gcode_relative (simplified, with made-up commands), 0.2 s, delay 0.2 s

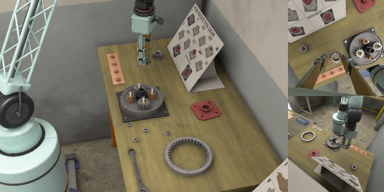R 378 -579 940, 2 0 -100, -85 53 -2, 55. Camera -1043 -289 1938, 74 -15 -65, -21 -98 -1

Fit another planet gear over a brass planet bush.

G91 G1 X-45.5 Y1.0 Z-0.2 A0.0 B-0.1 C9.8 S51.0
